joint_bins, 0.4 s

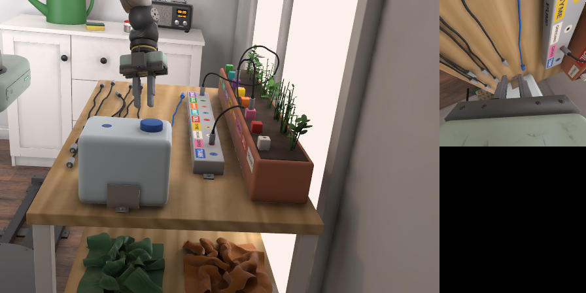R joints 6 31 6 120 -62 43 -20, 487 -131 111, 6 -56 -83, 94 -23 23, 23. Torso joints 516. Base. Camera 540 -1276 470, 12 92 -37, 99 -9 10

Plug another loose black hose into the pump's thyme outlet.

112 153 122 132 98 147 125 52 128 128 128 128
